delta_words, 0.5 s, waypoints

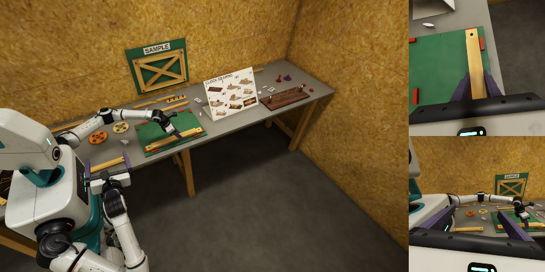R -424 676 517, -45 16 88, 88 21 42, 128. L -196 1021 965, 39 90 20, 44 1 -90, 39. Base. Camera 1063, -2 73 68, 100 3 0

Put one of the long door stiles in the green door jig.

R right 0 L right 1 down 11 close 39 B500500500
